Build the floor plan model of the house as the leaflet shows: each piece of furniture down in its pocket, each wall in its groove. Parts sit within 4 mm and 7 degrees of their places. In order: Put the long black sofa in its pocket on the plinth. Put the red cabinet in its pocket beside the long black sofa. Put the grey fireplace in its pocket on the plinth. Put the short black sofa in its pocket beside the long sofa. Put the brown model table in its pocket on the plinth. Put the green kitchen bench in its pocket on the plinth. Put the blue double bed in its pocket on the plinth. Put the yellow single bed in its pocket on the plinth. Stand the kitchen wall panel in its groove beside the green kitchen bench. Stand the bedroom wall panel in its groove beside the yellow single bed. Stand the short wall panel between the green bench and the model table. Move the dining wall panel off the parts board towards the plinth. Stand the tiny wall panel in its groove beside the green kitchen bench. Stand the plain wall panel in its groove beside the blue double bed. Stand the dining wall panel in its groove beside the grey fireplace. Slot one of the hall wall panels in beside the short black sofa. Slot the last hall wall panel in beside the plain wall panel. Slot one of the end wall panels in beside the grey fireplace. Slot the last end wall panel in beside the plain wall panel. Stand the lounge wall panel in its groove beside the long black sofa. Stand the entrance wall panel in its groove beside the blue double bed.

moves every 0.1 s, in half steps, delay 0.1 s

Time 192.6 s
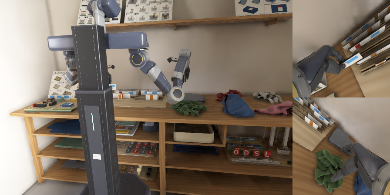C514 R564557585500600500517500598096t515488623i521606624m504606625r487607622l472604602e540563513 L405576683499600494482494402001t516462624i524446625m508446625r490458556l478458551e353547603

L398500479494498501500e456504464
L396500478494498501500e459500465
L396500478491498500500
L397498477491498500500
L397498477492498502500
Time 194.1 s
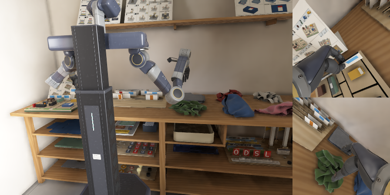C514 R564557585500600500517500598096t515488623i521606624m504606625r487607622l472604602e540563513 L337581669497597477486477404001t516462624i524446625m508446625r490458556l478458551e331546582

hold
hold
L504498498
hold
hold
hold
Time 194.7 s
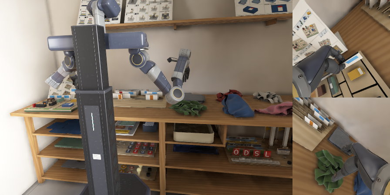C514 R564557585500600500517500598096t515488623i521606624m504606625r487607622l472604602e540563513 L337581669497597477486477404001t516462624i524446625m508446625r490458556l478458551e331546582

L494502506502500499500
L488504511505498497500
L490506507
L496508502
L500512500
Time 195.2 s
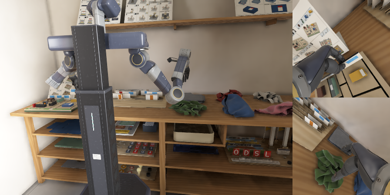C514 R564557585500600500517500598096t515488623i521606624m504606625r487607622l472604602e540563513 L336583671499598479487479403001t516462624i524446625m508446625r490458556l478458551e332547582

L501518497
L498532496
L495542498
L493542499
L493536499
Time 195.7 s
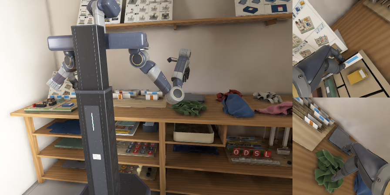C514 R564557585500600500517500598096t515488623i521606624m504606625r487607622l472604602e540563513 L335591671499598479487479403001t516462624i524446625m508446625r490458556l478458551e333549581

L497524499
L500512500
L500506500
L500506500
L501508502
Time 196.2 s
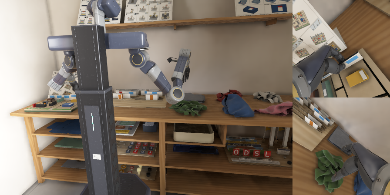C514 R564557584500600500517500598096t515488623i521606624m504606625r487607622l472604602e540563513 L334595672498598480487480403001t516462624i524446625m508446625r490458556l478458551e334551581

L502508504
L502506504
L501506502504500498500
L500506491512500498500t501484494m497511494r499499499
L499504480521500498500
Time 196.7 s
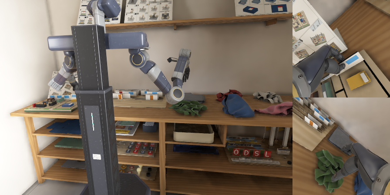C514 R564557585500600500517500598096t515488623i521606624m504606625r487607622l472604602e540563513 L335596673499599484486484402000t515461623i524445626m507446625r490458556l478458551e335553580

L499506476525500496500e502540440
L496508475523500497500m500510495
L498512479516500496500
L500516487508500498500
L500516491
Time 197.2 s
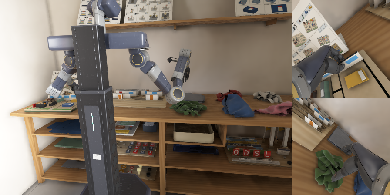C514 R564557584500600500517500598096t515488623i521606624m504606625r487607622l472604602e540563513 L334595669501600502486503401000t515461623i524445626m505446625r490457556l478458551e336560569

hold
hold
hold
L500504496
L500496496495500498500
L501492506485502501500
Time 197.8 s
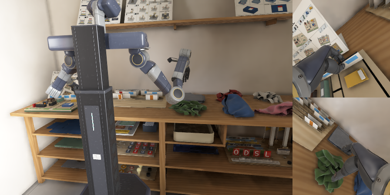C514 R564557585500600500517500598096t515488623i521606624m504606625r487607622l472604602e540563513 L334595669501600503486503401001t515461623i524445626m505446625r490457556l478458551e336561567

L502490517475502504500
L504488520471502504500
L503484519472502503500
L504468512483500502500
L505456502
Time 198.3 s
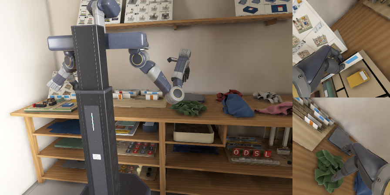C514 R564557585500600500517500598096t515488623i521606624m504606625r487607622l472604602e540563513 L335593673498598481485481403001t515461624i524446626m505446625r490457556l478458551e334550581

L503456496
L501464497
L499478498
hold
hold
